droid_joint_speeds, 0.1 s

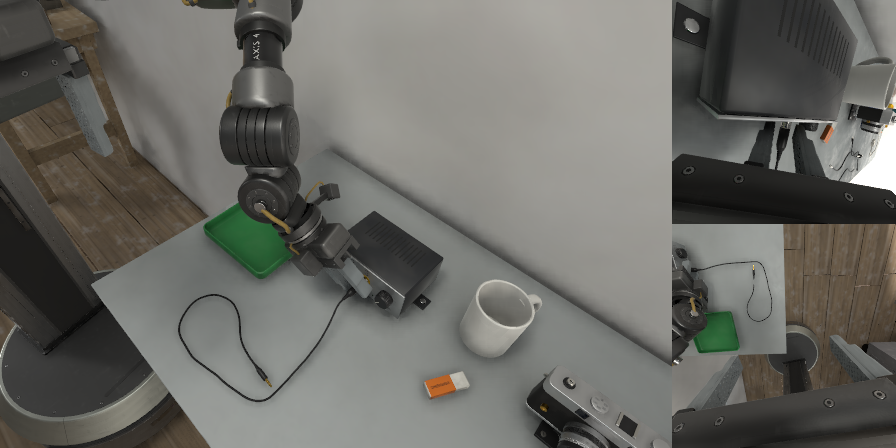R joints 147 -6 -140 86 -33 60 -172, 526 -39 346, 0 0 -100, 0 -100 0, 110. L joints 95 19 -124 85 -48 -33 58, 712 212 38, 66 12 -74, 75 -16 64, 23. Torso joints 682. Camera 854 -119 565, -34 59 -73, 84 54 5

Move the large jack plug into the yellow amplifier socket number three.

[0.00, 0.00, -0.01, 0.00, 0.00, 0.01, -0.01, 0.00, 0.23, -0.10, 0.08, 0.45, -0.62, -0.14, 0.66, 0.79, -0.004]
